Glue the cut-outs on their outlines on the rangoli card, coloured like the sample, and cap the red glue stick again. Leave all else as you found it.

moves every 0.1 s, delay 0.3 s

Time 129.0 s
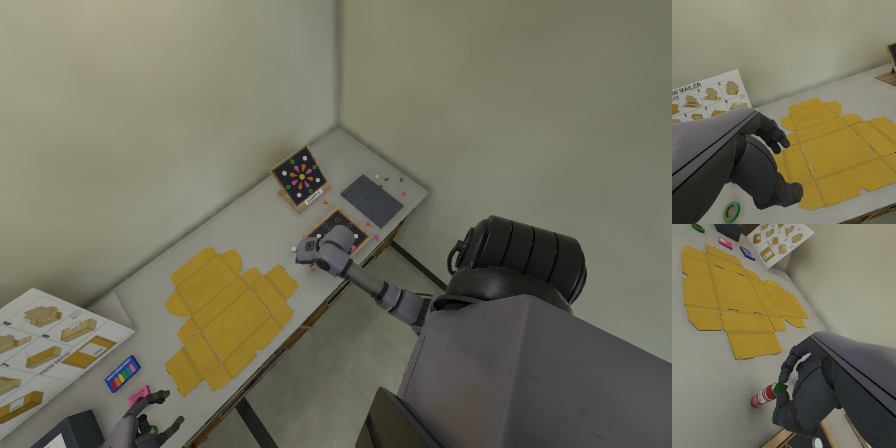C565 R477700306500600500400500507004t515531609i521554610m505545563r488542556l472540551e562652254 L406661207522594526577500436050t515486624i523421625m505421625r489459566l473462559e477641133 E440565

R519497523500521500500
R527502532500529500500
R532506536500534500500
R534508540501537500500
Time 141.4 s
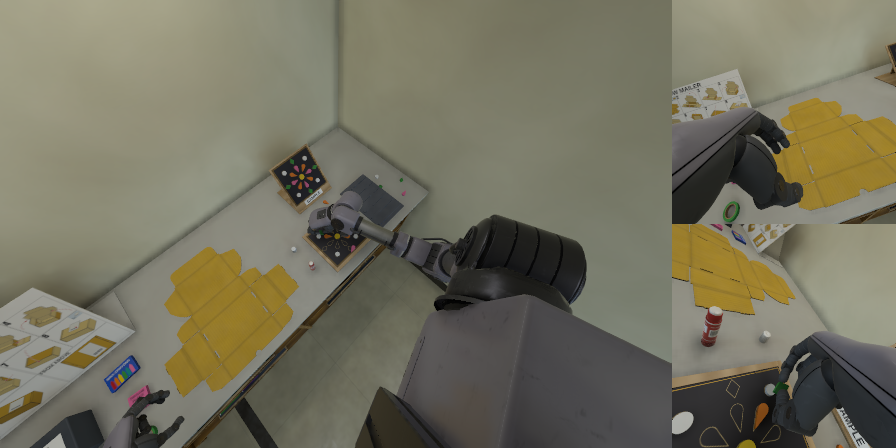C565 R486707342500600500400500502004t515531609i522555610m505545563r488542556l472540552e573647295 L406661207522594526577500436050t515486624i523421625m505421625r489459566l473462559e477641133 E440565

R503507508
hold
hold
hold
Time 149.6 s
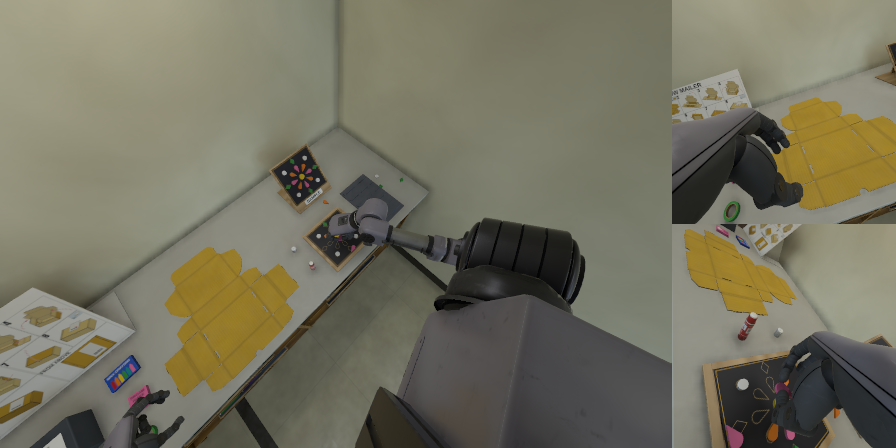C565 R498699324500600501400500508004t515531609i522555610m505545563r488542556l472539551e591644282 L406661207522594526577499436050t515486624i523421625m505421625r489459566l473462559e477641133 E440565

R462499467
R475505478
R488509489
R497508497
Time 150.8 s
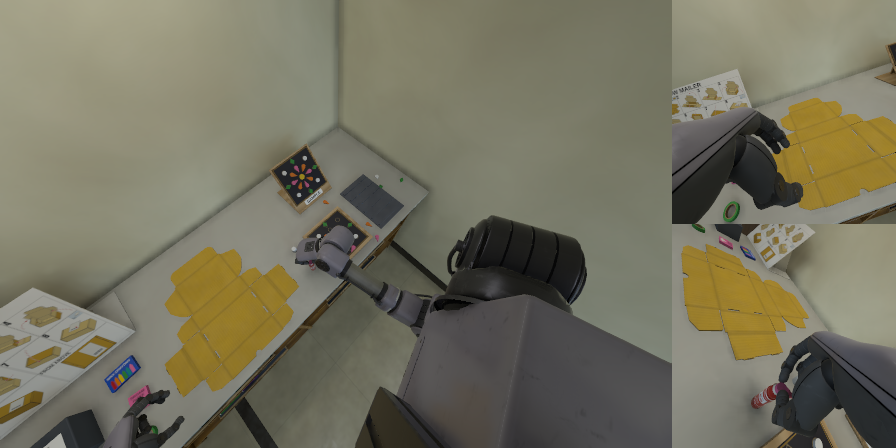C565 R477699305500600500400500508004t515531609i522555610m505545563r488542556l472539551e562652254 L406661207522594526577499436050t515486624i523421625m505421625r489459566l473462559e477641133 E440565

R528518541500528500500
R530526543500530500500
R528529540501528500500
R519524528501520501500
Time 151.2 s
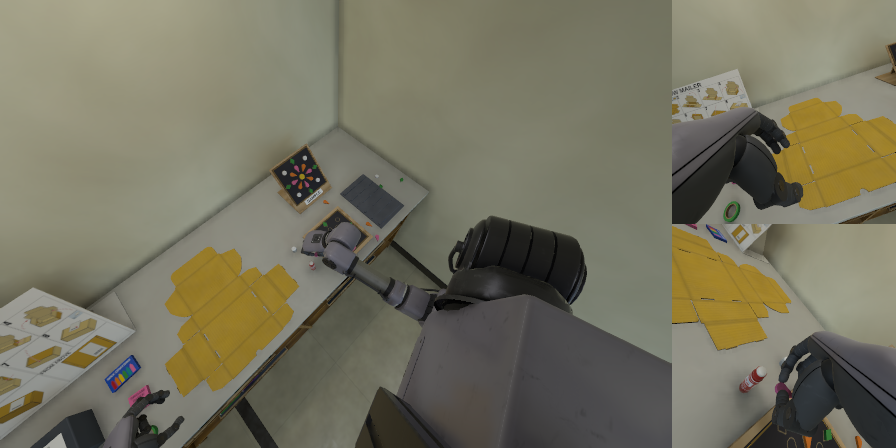C565 R485701317501600500406501535004t515531609i522555610m505545563r488542556l472539551e570651260 L406661207522594526577500436050t515486624i523421625m505421625r489459566l473462559e477641133 E440565

R512518518501514500500
R506509509501507500500
R502503503
hold
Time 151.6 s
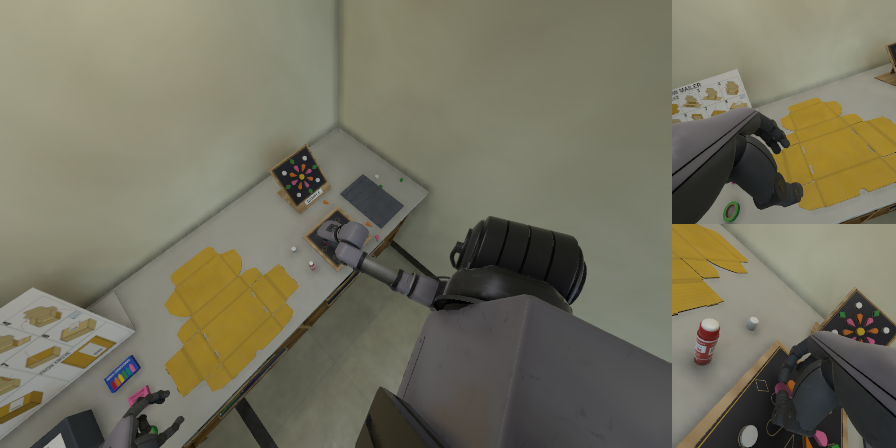C565 R493711330500600500422500562004t515531609i522555610m505545563r488542556l472539551e576650266 L406661207522594526577500436050t515486624i523421625m505421625r489459566l473462559e477641133 E440565

hold
hold
R501504500500504500500
R501508500500506500500
R501510499500504500500
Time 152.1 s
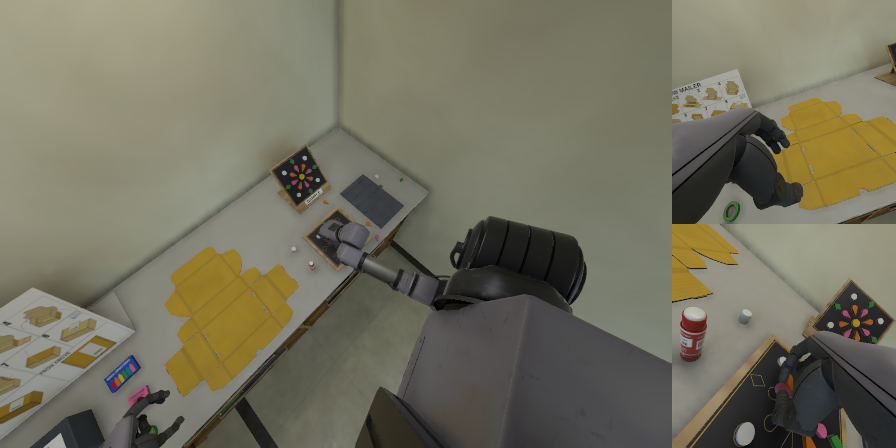C565 R494712331500600500423500564004t515531609i522555610m505545563r488542556l472539551e576650266 L406661207522594526577500436050t515486624i523421625m505421625r489459566l473462559e477641133 E440565

R500508500
R500507500
R500505500
R500504500
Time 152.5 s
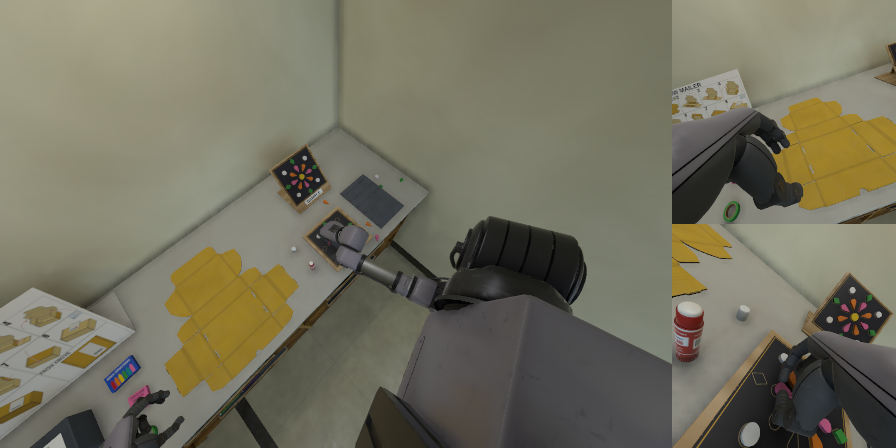C565 R494715330500600500427500568004t515531609i522555610m505545563r488542556l472539551e575651265 L406661207522594526577500436050t515486624i523421625m505421625r489459566l473462559e477641133 E440565

hold
hold
hold
R501503499t501504499i500496498
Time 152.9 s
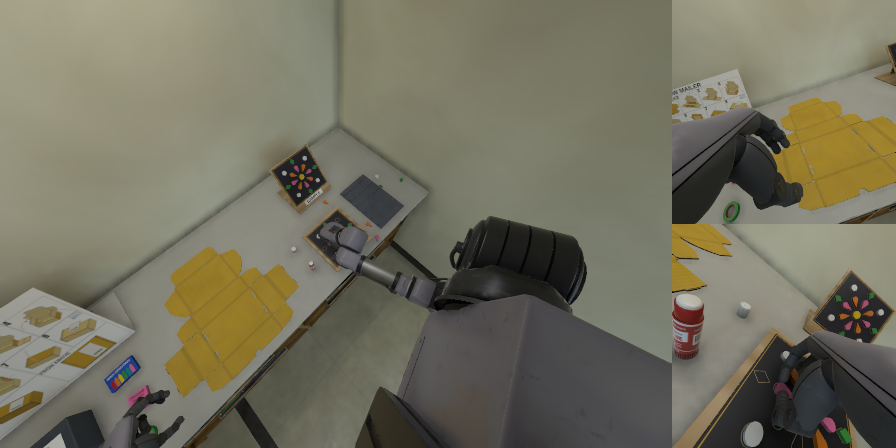C565 R494716331500600500427500568005t515530608i522555610m505545563r488542556l472539551e574651265 L406661207522594526577500436050t515486624i523421625m505421625r489459566l473462559e477641133 E440565

R501502499t500501500i500499500
Rt500499500i500501500
R501501499
R501499499t500498500i500502500
R500496501500501500500t500498500i500502500
R499490505500505500500t500495500i500506500m500500501r500500501l500500501
R498485512500510500500t500493500i501511500m500499505r500499505l500499504
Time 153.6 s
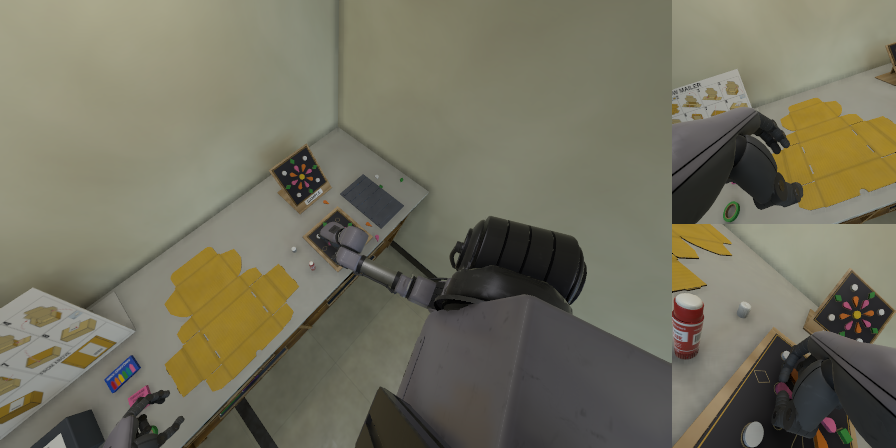C565 R494716330500600500427500568006t515529608i522556610m505545563r488542556l472539551e574651265 L406661207522594526577499436050t515486624i523421625m505421625r489459566l473462559e477641133 E440565

R497487524500519500500t500491501i501513500m500500506l501498505
R496492535500528500500t500494500i501510500m500500506r500499505l500498505
R496495541500533500500t501497500m500500506r500499505l500499504
R496496544500536499500t500501500r500499505l500500503
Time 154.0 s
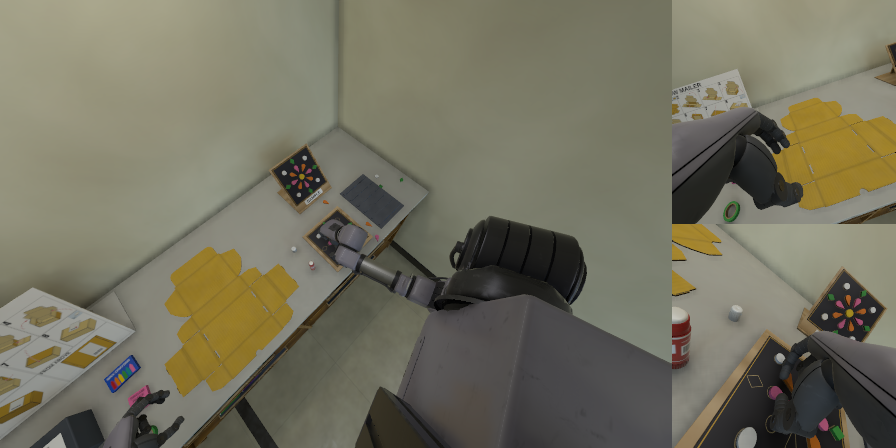C565 R494712334500600500434500576016t515523608i522564610m505544566r488542559l473539554e572651268 L406661207522594526577500436050t515486624i523421625m505421625r489459566l473462559e477641133 E440565

R496497545501537499500t500502500m500499503
R495498545501537500500t500502500
R495500545501537500500
R495502545500537499500
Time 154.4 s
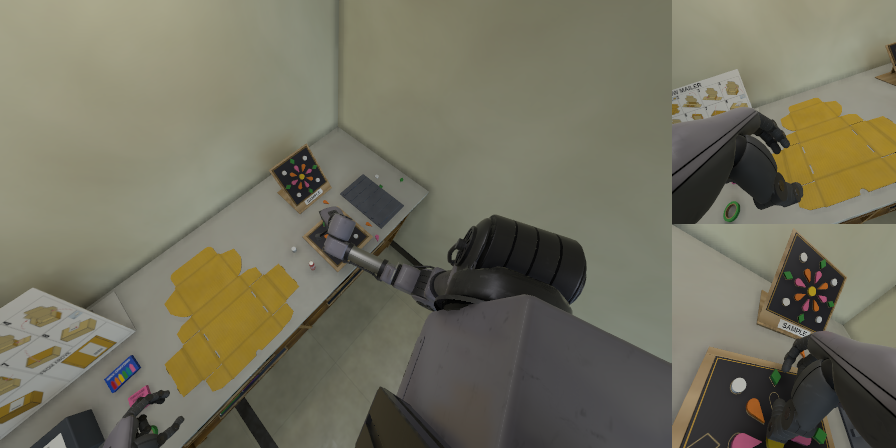C565 R492710351500600499477501597023t515520608i523571610m505544573r489540565l473537559e559652278 L406661207522594526577500436050t515486624i523421625m505421625r489459566l473462559e477641133 E440565

R495503542500535499500
R496504539500532499500
R498505529501524499500
R499504518501515500500
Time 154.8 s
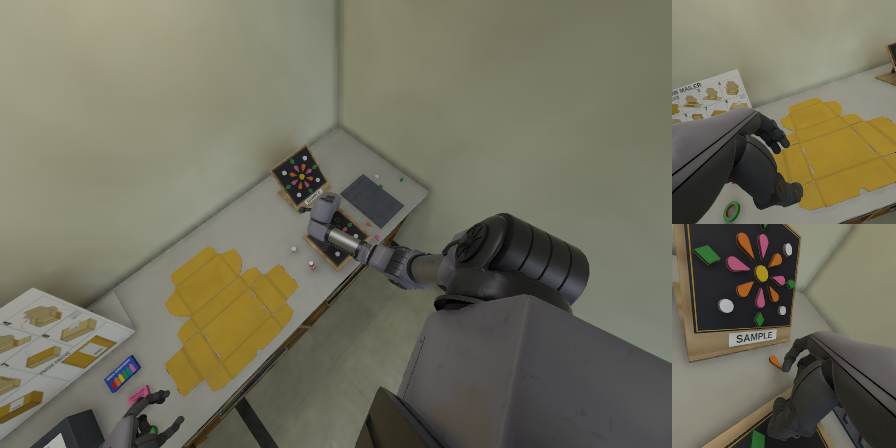C565 R490710370500600500530500595021t515521608i523571610m505543574r489540566l473537559e540648293 L406661207522594526577500436050t515486624i523421625m505421625r489459566l473462559e477641133 E440565

R500504507500507500500
R500502502
hold
hold
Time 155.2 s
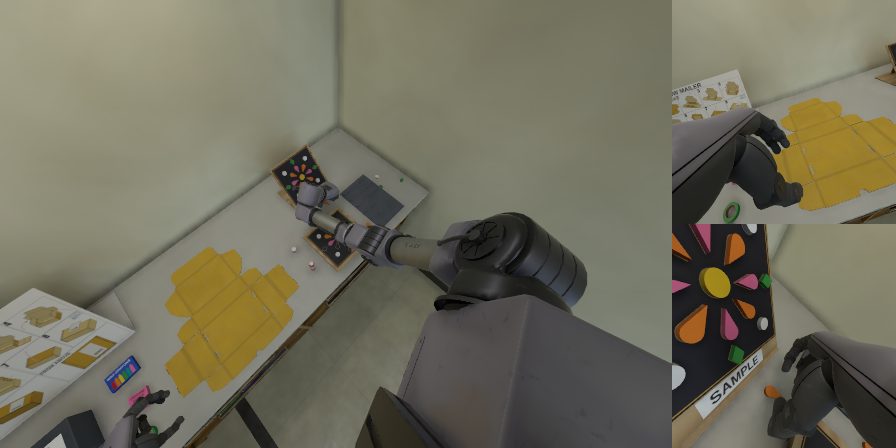C565 R489712381500600500558500582021t515521608i523571610m505543574r489540566l473537559e528641302 L406661207522594526577500436050t515486624i523421625m505421625r489459566l473462559e477641133 E440565

hold
R499506500500501500500t500503500i500496500
R498512500500502500500t500504500i499495500
R498514500t500504500i499495500
R499512500500501500500i499495500
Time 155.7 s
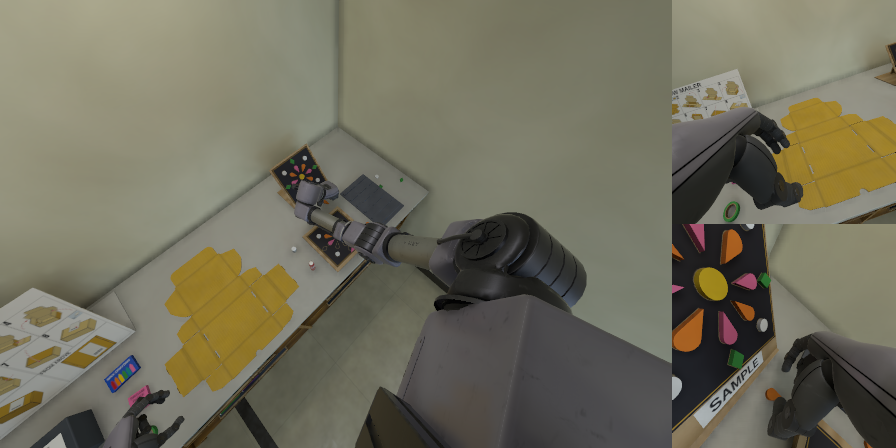C565 R489713381500600500558500581021t515521608i523571610m505543574r489540566l473537559e527641302 L406661207522594526577500436050t515486624i523421625m505421625r489459566l473462559e477641133 E440565

R501509500t500502500i499495500
R500505500t500502500i499495500
Rt500503500i499495500
Rt500503500i500495500
